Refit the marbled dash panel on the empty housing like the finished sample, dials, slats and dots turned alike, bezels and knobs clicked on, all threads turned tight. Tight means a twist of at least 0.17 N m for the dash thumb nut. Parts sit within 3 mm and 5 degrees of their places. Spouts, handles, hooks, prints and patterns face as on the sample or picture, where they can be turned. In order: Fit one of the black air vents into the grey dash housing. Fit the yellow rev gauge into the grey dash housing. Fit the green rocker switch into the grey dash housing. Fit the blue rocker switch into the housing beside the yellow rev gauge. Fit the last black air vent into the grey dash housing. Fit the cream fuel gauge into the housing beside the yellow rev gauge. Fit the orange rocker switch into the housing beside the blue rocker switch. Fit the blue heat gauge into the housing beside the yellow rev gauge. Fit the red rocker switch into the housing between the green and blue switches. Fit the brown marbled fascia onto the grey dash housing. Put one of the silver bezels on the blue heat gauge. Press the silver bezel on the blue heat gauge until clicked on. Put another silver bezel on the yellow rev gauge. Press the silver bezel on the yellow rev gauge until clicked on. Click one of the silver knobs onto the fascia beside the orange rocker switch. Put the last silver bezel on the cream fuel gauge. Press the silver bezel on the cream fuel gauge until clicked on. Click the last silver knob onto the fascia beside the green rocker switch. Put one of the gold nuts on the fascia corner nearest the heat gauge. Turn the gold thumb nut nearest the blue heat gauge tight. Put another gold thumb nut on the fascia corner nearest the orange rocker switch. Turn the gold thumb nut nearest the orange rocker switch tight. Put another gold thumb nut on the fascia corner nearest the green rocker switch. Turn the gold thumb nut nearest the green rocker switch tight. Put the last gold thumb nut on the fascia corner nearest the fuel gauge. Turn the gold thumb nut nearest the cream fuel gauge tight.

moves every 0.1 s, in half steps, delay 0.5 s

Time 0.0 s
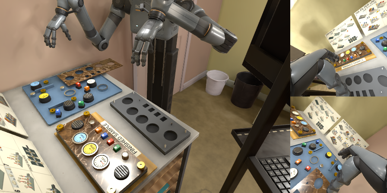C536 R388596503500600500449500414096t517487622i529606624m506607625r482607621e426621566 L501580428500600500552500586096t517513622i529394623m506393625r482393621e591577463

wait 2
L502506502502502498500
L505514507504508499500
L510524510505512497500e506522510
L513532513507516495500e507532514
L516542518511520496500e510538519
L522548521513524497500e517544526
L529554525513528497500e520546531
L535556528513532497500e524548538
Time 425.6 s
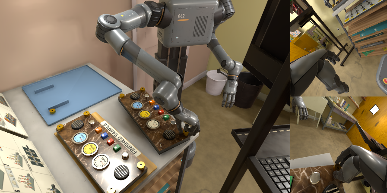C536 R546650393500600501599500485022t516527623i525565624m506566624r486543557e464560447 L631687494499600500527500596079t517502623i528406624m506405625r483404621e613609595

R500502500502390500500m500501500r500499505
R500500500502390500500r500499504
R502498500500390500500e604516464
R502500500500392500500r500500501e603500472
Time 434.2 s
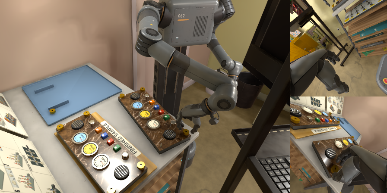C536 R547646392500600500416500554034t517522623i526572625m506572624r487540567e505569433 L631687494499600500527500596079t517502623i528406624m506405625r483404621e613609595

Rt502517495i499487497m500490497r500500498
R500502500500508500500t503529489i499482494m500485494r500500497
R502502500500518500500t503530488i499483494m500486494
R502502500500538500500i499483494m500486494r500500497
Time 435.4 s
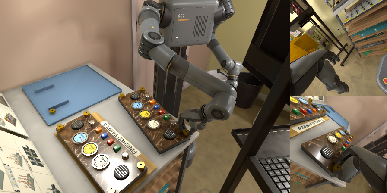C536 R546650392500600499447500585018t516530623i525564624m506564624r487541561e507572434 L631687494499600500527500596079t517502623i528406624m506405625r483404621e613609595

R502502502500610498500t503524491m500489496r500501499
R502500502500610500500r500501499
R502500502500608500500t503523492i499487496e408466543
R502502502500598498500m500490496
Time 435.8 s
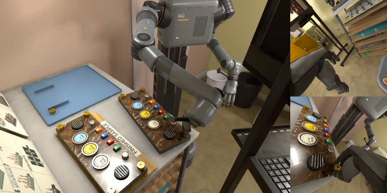C536 R546650392499600500525500597018t516530623i525564625m506564624r487541559e497573435 L631687494499600500527500596079t517502623i528406624m506405625r483404621e613609595

R502502500498584498500t504522492i499488496e456454525
R502502500498574500500t504521493m500491496
R502502500500562500500e485456511
R502500500500546498500t503523492m500490496
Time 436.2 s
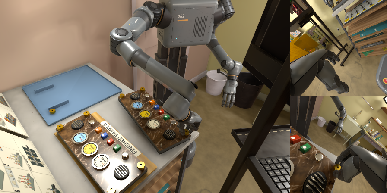C536 R546650393499600500588501548018t516530623i525564625m506564624r486542557e475570441 L631687494499600500527500596079t517502623i528406624m506405625r483404621e613609595

R502500500500524498500t503524492i499488496
hold
R502500500
hold
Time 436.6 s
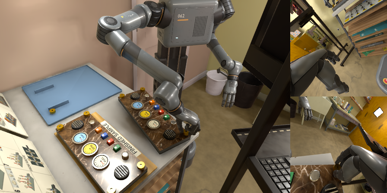C536 R546650393499600500599501485018t516529623i525564625m506563624r486543557e464561447 L631687495499600500527500596079t517502623i528406624m506405625r483404621e613609595

Rt503516496i499492498m500493498
Rt501504499i500498499m500498499
R500498502t500499500i500501500m500501500
R500492502t500499500i500502500m500502500
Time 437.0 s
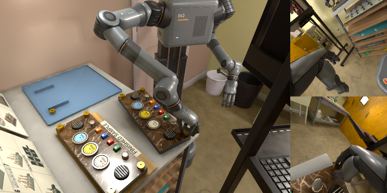C536 R546650393501600500593500464018t516529623i525564625m506563624r486543556e463557448 L631687494499600500527500596079t517502623i528406624m506405625r483404621e613608595

R500486500t500499500i500502500m500502500
R500480500t500498500i500502500m500502500
R500482502t501494500i501506500m500506500r500499502
R500490500t501495500m500505500r500499505
Rr500499505
Rr500499506
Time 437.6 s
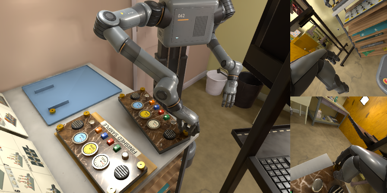C536 R546650393500600500593500464022t515527623i525566625m506566624r486543556e463557448 L631687494499600500527500596079t517502623i528406624m506405625r483404621e613608595

Rm500501500r500499505
Rr500499504
hold
Rr500500501
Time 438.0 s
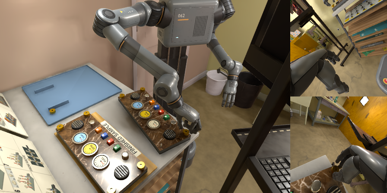C536 R547646393500600500593500464032t516522623i526571625m506571624r487542559e462556449 L631687495499600500527500596079t517502623i528406624m506405625r483404621e613608595

Rr500500501
hold
hold
R500490502
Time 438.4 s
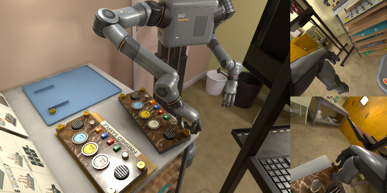C536 R547646393500600500593500464034t516522623i526572625m506572624r487540566e462556449 L631687494499600500527500596079t517502623i528406624m506405625r483404621e613608595

R500482502
R500484500
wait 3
R500502500e505492497 L500498500
Re502490498 L500492500
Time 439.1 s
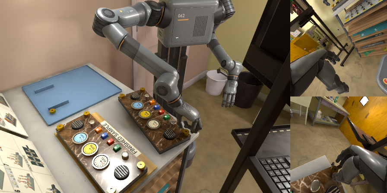C536 R546644393500600500593500464034t516521623i526572625m506572624r487540567e461555449 L631687494499600500527500596079t517502623i528406624m506405625r483404621e613608595

Re505490497 L500482500e500484500
R500502500e505486495 L500474500e500474500
Re508484493 L500468500e500466500
Re508482493 L500466500e500464500
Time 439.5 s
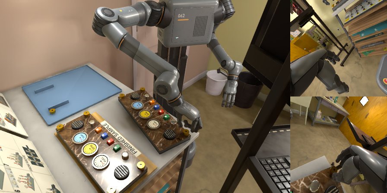C536 R546644393500600500593500464034t516521623i526572625m506572624r487540567e461554450 L631687494499600500527500596079t517502623i528406624m506405625r483404621e613608595

Re508482493 L500464500e500464500
R500500500e508482493 L500466500e500466500
Re507484495 L500470500e500468500
Re505488497 L500476500e500474500
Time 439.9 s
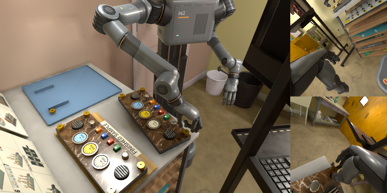C536 R546644393500600500593500464034t516521623i526572625m506572624r487540567e463552449 L631683494499600500527500596079t517502623i528406624m506405625r483404621e613605595

R500498500 L500484500e500484500
R500498500 L500492500
hold
hold
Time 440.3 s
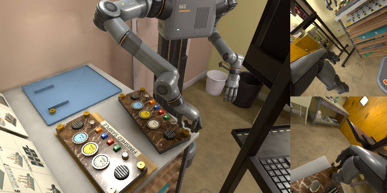C536 R547644393500600500593500464034t516521623i526572625m506572624r487540567e464548447 L631675494499600500527500596079t517502623i528406624m506405625r483404621e613598595

hold
Re495510505
Re487530511
Re479544520
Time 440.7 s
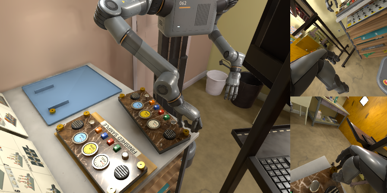C536 R546644393500600500593500464034t516521623i526572625m506572624r487540567e465546446 L631672494499600500527500596079t517502623i528406624m506405625r483404621e613594595

Re478554524
Re482556525
Re486560528
R498500500e492560525
Re494560527
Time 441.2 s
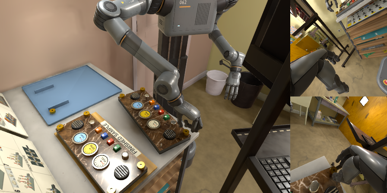C536 R547643393500600500593500464034t516521623i526572625m506572624r487540567e464549448 L632672494499600500527500596080t517502623i528406624m506405625r483404621e613593595

Re500564529
Re505568532
Re511570533
R498500500e517572534
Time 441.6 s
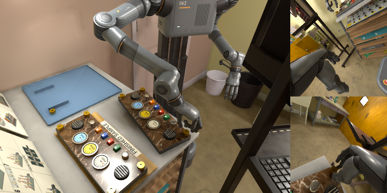C536 R547644393500600500594500465034t516521623i526572625m506572624r487540567e460561453 L631672494499600500527500596079t517502623i528406624m506405625r483404621e613594595

Re523572536
R500500500500502502500e531572536
R500500500e539570535
Re549568538
